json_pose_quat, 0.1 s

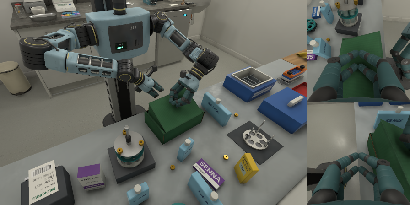R 428 13 927, 7 71 -70, 100 -9 1, 0, tips 19 -6 131, 19 7 130, -19 6 129, -19 -8 131. L 561 8 958, 6 -69 -72, -100 -7 -1, 0, tips 18 6 130, 19 -7 130, -19 -9 130, -19 5 129. Base. Camera 942 -347 1430, -61 40 -68, 52 85 3
{"right": {"position": [0.428, 0.013, 0.927], "rotation": [0.257, -0.682, -0.621, -0.287], "gripper": 0.000, "thumb": [0.019, -0.006, 0.131], "index": [0.019, 0.007, 0.130], "middle": [-0.019, 0.006, 0.129], "ring": [-0.019, -0.008, 0.131]}, "left": {"position": [0.561, 0.008, 0.958], "rotation": [0.252, 0.678, -0.633, 0.276], "gripper": 0.000, "thumb": [0.018, 0.006, 0.130], "index": [0.019, -0.007, 0.130], "middle": [-0.019, -0.009, 0.130], "ring": [-0.019, 0.005, 0.129]}, "base": [0.000, 0.000, 0.000]}

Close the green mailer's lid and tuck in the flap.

{"right": {"position": [0.426, -0.041, 0.957], "rotation": [0.256, -0.697, -0.599, -0.300], "thumb": [0.019, -0.004, 0.130], "index": [0.019, 0.003, 0.129], "middle": [-0.019, 0.004, 0.129], "ring": [-0.019, -0.004, 0.129]}, "left": {"position": [0.532, 0.009, 0.948], "rotation": [0.278, 0.668, -0.622, 0.298], "thumb": [0.018, 0.008, 0.131], "index": [0.019, -0.008, 0.131], "middle": [-0.019, -0.011, 0.131], "ring": [-0.019, 0.010, 0.130]}}
